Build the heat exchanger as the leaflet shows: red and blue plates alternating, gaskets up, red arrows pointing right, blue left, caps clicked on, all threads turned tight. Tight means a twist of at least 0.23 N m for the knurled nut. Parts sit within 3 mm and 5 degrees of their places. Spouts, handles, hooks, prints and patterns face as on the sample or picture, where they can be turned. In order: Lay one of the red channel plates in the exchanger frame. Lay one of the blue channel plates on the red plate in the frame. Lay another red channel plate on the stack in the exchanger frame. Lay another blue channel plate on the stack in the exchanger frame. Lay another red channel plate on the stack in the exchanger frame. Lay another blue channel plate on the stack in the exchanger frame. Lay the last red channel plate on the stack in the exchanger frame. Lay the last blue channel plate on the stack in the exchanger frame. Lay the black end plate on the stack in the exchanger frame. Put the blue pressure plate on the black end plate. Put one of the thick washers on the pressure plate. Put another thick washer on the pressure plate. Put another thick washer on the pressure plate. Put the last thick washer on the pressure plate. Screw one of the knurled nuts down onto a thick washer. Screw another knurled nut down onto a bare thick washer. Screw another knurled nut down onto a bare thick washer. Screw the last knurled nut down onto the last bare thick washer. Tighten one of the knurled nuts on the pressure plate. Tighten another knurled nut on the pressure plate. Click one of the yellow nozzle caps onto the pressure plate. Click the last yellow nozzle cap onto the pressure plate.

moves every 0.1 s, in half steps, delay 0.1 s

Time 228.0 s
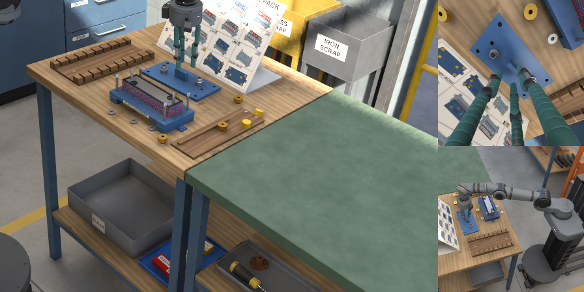C534 R493717688504600502435504424040e436644662

hold
R497508497
R495518496499498502500
R495530496
R499540498
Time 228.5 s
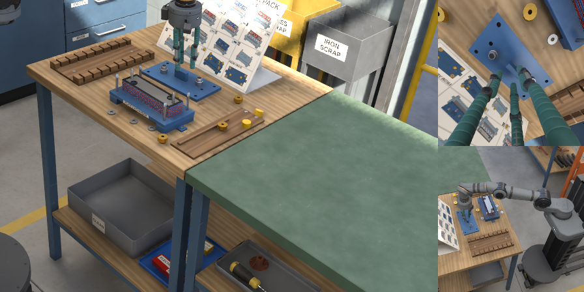C534 R493718687504600501435504424040e436643662

R501534498
R502520501
R502508501
hold
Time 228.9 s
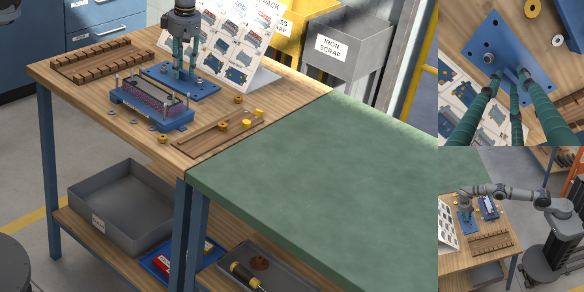C534 R492726687504600501436503423040e437645661

R500500500
R500500500499500502460
hold
R500502500500500500500
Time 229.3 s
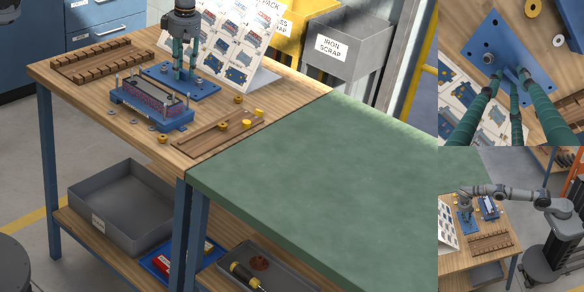C534 R492726687503600501436503423038e437647662

R500500500
hold
hold
hold
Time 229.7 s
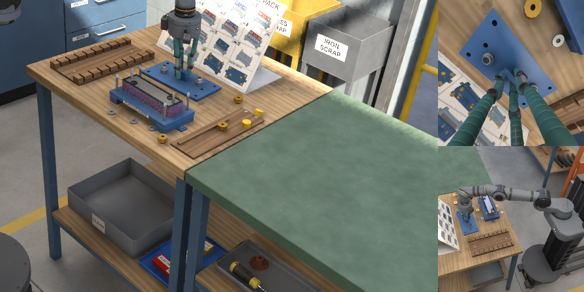C534 R492726687503600501436503423024e437647662

hold
hold
hold
R504488501
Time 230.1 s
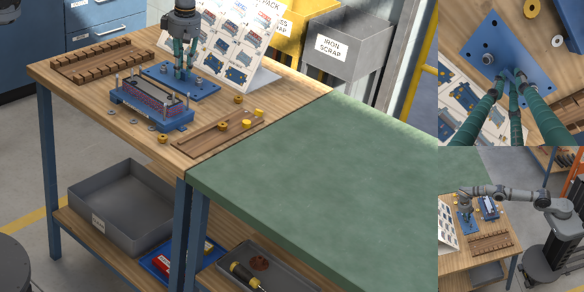C534 R492726687503600501436502423023e437647662

R502474501
R502450488
R496432472
R490422449500504500500
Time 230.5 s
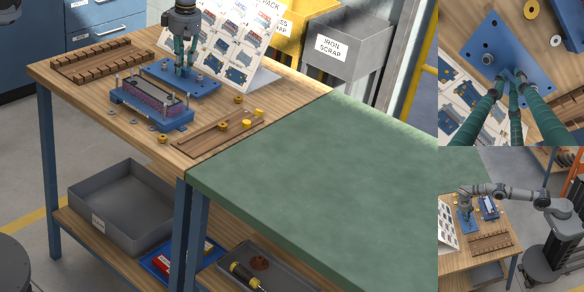C534 R492722686503600501436503423023e436642661

R488424429
R487430411499504502500
R486438408499506502500
R488446415498506501500
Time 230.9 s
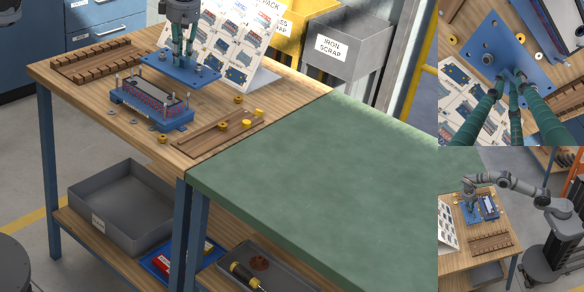C534 R491709674503600501435503424023e434622651

R488454429
R491466453498502501500
R497480476
R498490491
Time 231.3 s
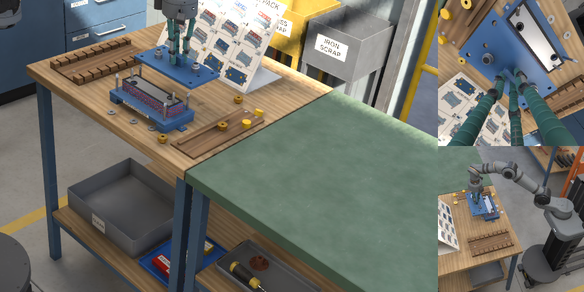C534 R488699656503600500432502427023e431612641

hold
hold
hold
hold
hold
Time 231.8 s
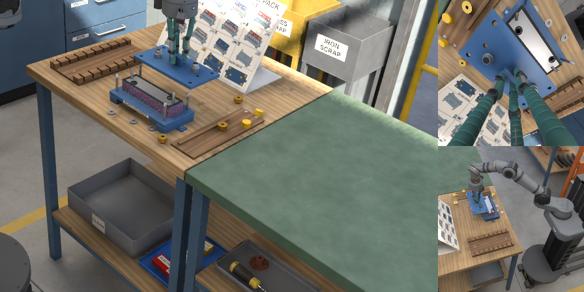C534 R488698655502600500432501427023e431611641

hold
R498492499
hold
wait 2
R486496490
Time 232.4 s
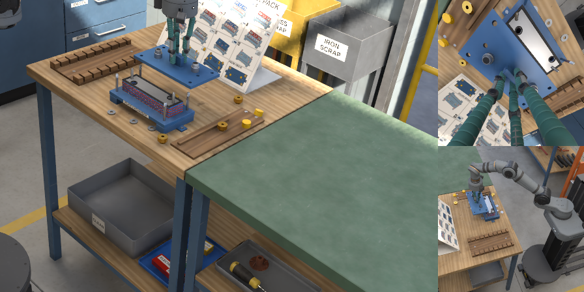C534 R488698655502600500432501427023e431611641

R475496478
R458496458
R444498443499500502500
R441500440
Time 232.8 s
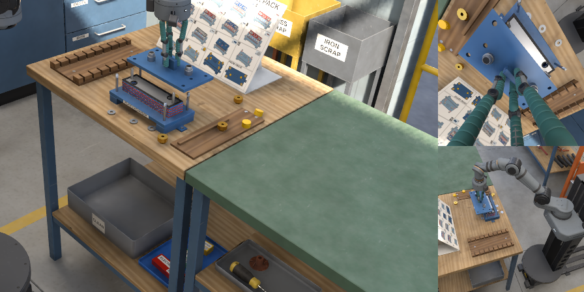C534 R484698651503600500432502427023e427605638

R447498448
R464498468
R480498484
R493498494
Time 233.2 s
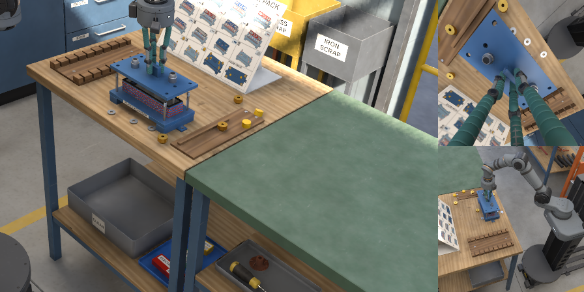C534 R473700639503600500432502427023e421597631

R499496498
hold
hold
hold
R498496499
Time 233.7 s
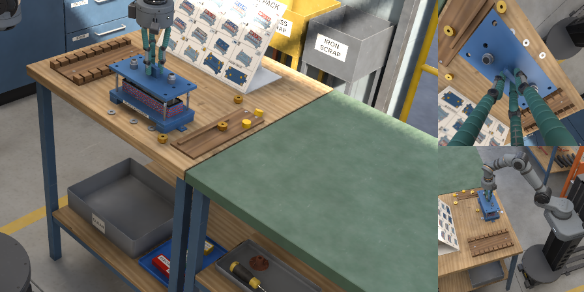C534 R472700639502600499432501427023e421597631

R498502499498500501500
R498504499
R499504502
R499504502
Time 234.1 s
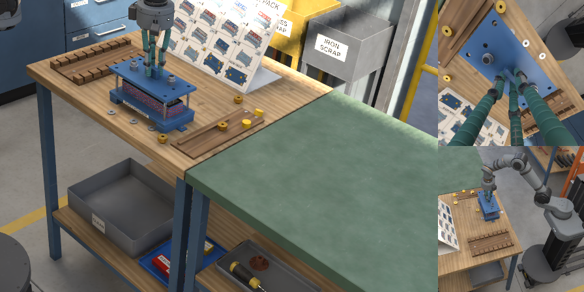C534 R472701639501600498432500427023e421598632

R498504499
R496506499
R498506501
R498506501
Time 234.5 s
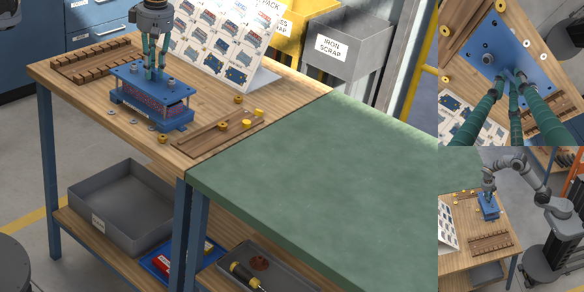C534 R472704639502600498432500427023e422599632

R498504501
R498504501
R498504501
R498506501
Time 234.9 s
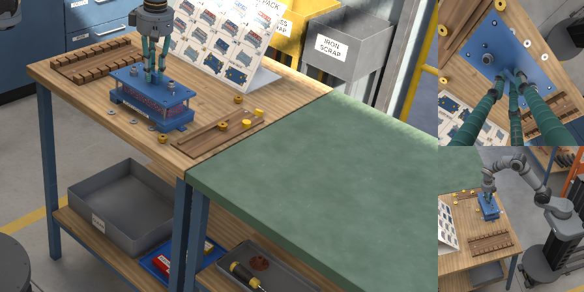C534 R473706639502600498432500427023e423600632

R498506501
R498506501
R496506499
R496506499
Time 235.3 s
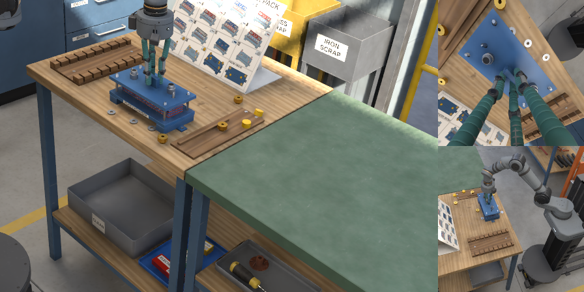C534 R473708639502600498432500427023e424601632

R498504501
R498504501
R499494502500500500500
R498494501498500499500
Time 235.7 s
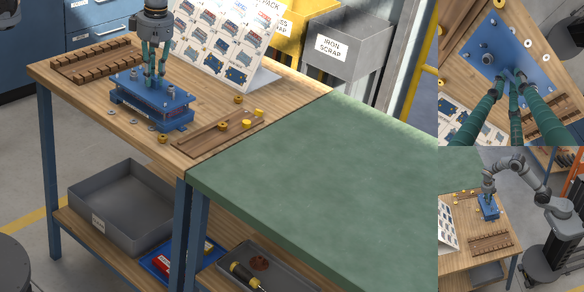C534 R473709639501600499432500427023e425601632

hold
hold
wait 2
R498496499500500500515
R496500501498500499500
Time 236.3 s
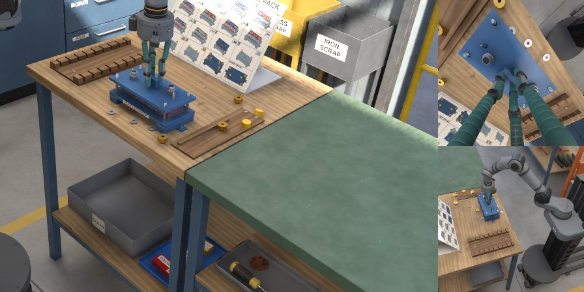C534 R473709639501600499432500427023e425601632

hold
hold
hold
R501500498
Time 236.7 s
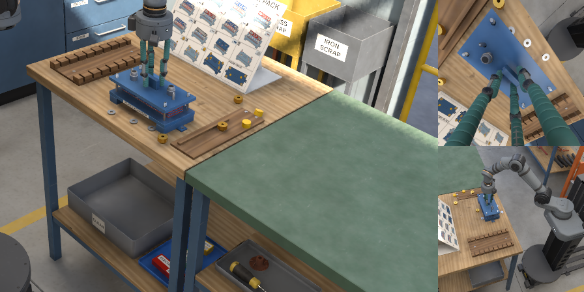C534 R472709639502600498432500427038e425601632

hold
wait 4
R502500501
hold
hold
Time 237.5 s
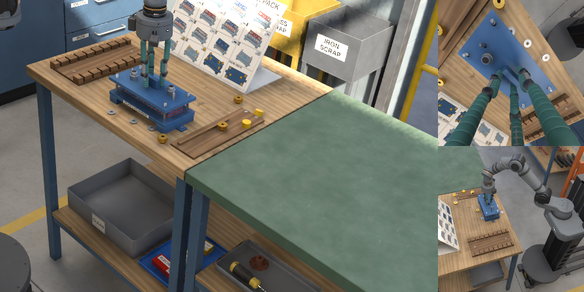C534 R472709639501600498432500427038e425601632

hold
R498488499
R498474499
R498454499
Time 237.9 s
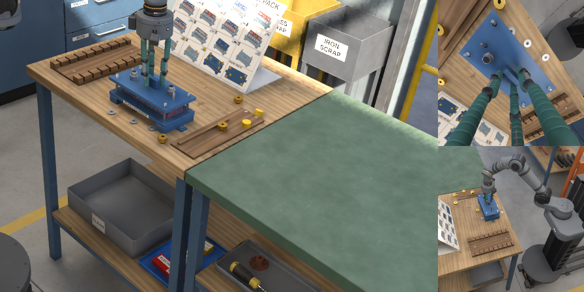C534 R472707639502600498432500427038e424601632

R492442498
R475452493
R454474486502500501500
R427506478
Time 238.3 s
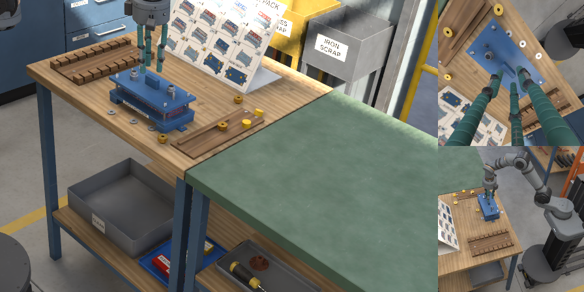C534 R470698638502600498432500427038e418595631

R410536473501500502500
R410556473
R421568476501502504500
R444578483
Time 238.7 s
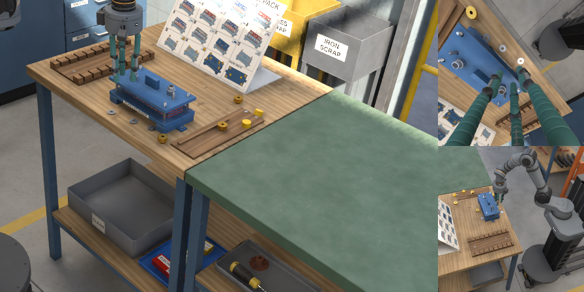C534 R452704633502600499432501427038e410589628

R466582490501500502500
R484574497
R494560498
R500538500
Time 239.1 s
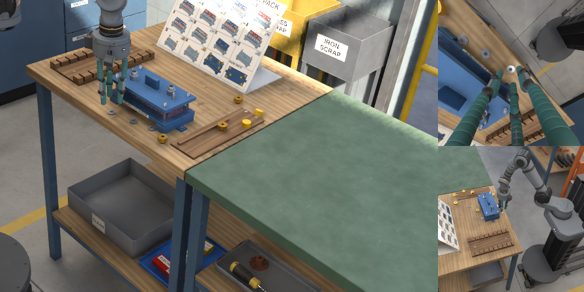C534 R444721630500600500431500427038e418595627

R500518500
R499506502
hold
hold
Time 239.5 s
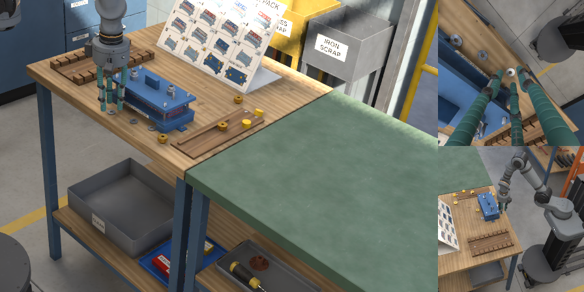C534 R444727630500600500432500427038e423599628

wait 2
R501502498
R502506499
R503510497
R503510497
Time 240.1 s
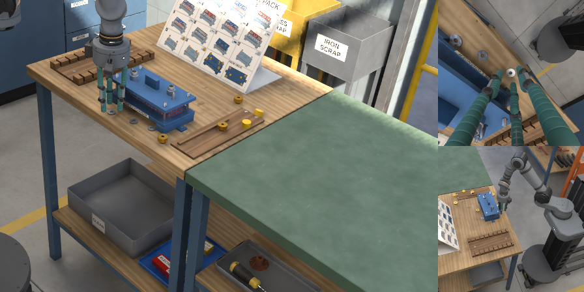C534 R444728630500600500432500427038e423599628

R501510498
R500510500
R500510500
R500510500
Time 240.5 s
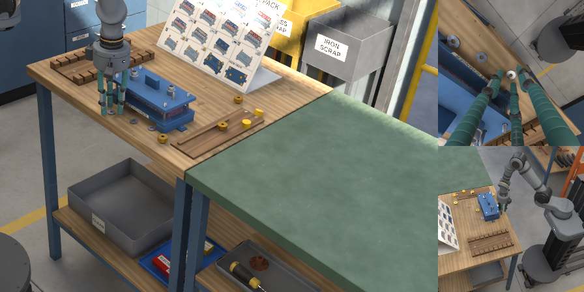C534 R444730629500600500432500427038e425601627

R500510500
R500510500
R500500500
hold
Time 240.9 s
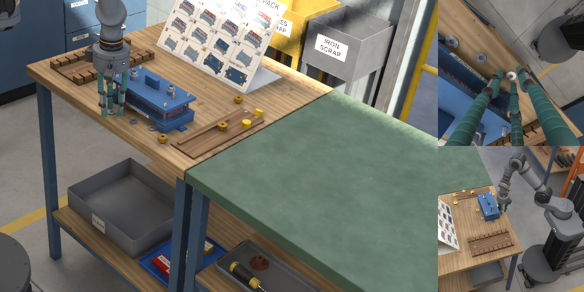C534 R444731629500600500431500427038e426602627

hold
hold
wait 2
R500500500500500500475
hold
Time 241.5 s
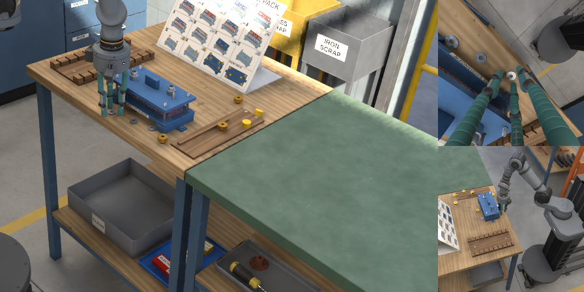C534 R444731629500600500432500427038e426602627

R500502500
hold
hold
hold
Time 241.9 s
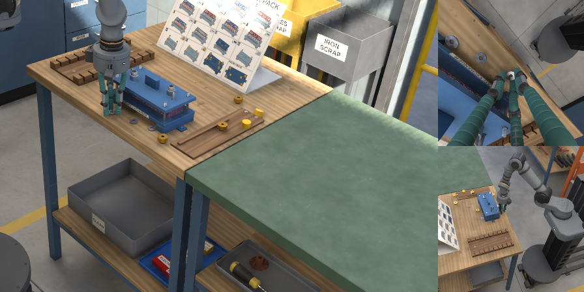C534 R444731629500600500431500427023e426602627

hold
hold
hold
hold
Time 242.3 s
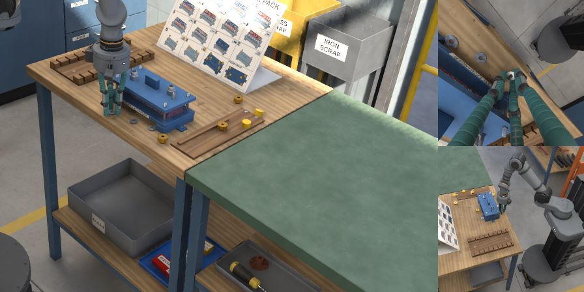C534 R444731629500600500432500427022e426602627

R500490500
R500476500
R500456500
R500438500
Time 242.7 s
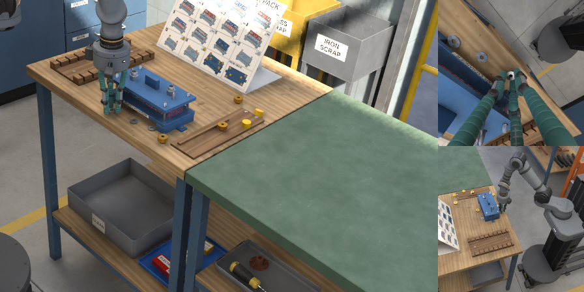C534 R444729629500600500432500427022e424600627

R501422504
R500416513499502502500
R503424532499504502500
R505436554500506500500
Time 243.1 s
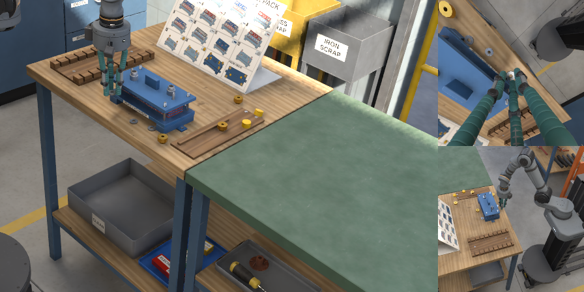C534 R444713631500600500431500427023e412590627

R506456571500508500500
R507474575500510500500
R504492562500508500500
R502504542500504500500
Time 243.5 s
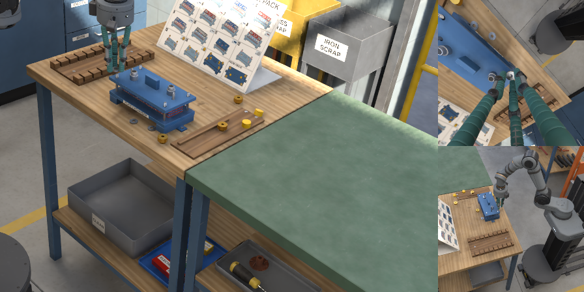C534 R445702644500600500427500432022e405587634

R502508521
R502508507502502501500
hold
hold
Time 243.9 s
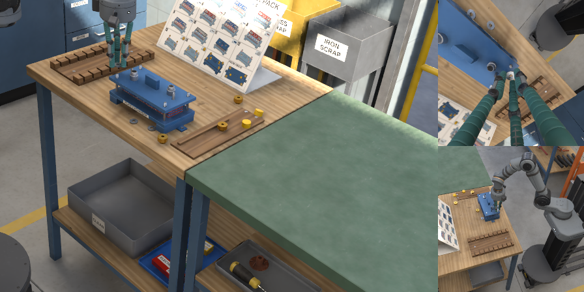C534 R445704650500600500425500433022e406588638

hold
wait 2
R501502498
R499506496
R500508494
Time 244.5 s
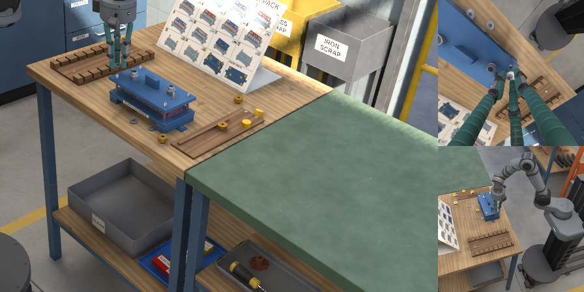C534 R446704650500600500425500433022e406588638

R500506494
R500506494
R500508492
R500508492
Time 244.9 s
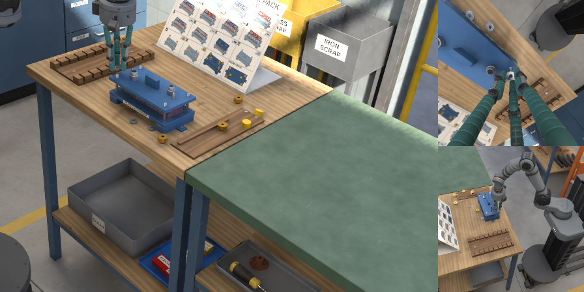C534 R445705649500600500425500434022e407589637

R498506493
R500506494
R500508494
R501510496
